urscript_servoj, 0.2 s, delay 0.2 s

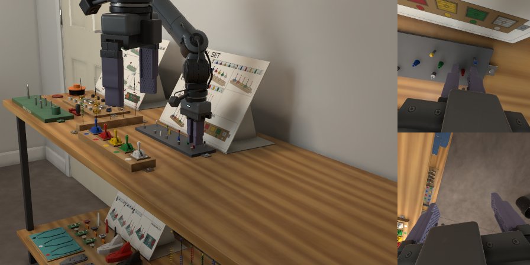R joints 16 0 -3 86 2 -101 1, 523 -226 1100, 0 0 -100, 0 -100 0, 94. L joints 15 31 -36 41 -39 -28 114, 354 413 816, 0 0 -100, 86 -52 0, 19. Torso joints 742. Base. Camera 928 -904 1268, -38 88 -29, 92 40 2
servoj([0.2768, -0.0064, -0.0535, 1.4940, 0.0397, -1.7707, 0.0143]) # right
rq_move(0) # right
servoj([0.2608, 0.5428, -0.6359, 0.7162, -0.6798, -0.4954, 1.9900]) # left
rq_move(203) # left
set_torso([0.742])
set_base([0.000, 0.000, 0.0000])

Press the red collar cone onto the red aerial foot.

servoj([0.2848, 0.5149, -0.6462, 0.6443, -0.6547, -0.4712, 1.9550]) # left
set_base([0.000, 0.000, -0.0001])
